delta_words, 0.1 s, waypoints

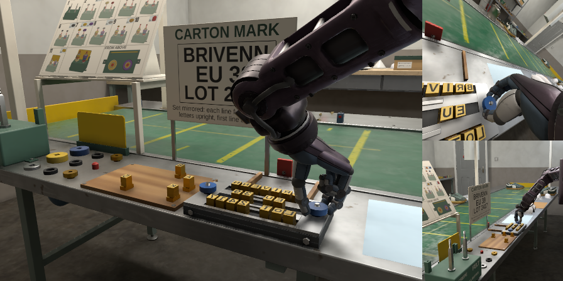R 150 214 451, -1 100 1, 96 0 28, 22, tips 12 22 104, 21 57 105, 5 57 106, -8 34 48, -18 34 44. Base. Camera 242, 0 24 97, 100 1 0

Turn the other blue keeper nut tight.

R left 1 away 1 cw 21 close 14t504511497i498491498m500493498r500500500l500500500 B500500500
